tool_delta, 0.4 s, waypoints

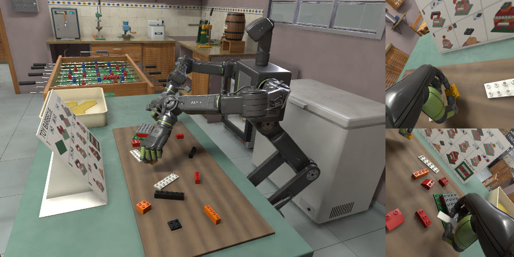R -134 514 1196, -3 100 -1, -78 -3 -63, 4, tips 18 33 106, 18 59 107, 7 45 63, -10 42 56, -22 42 51. L -130 533 857, 0 100 1, 56 -1 83, 8, tips 17 -30 107, 18 -62 108, 6 -45 63, -11 -43 56, -22 -42 51. Base. Camera 581, 2 42 91, 100 -4 0

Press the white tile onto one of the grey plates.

R479552505501499551496t500503498i501494497m500500500r500500500l500500500 L500500500500500500492t500495497i501505497m500500501r500500500l500500500 B500500500
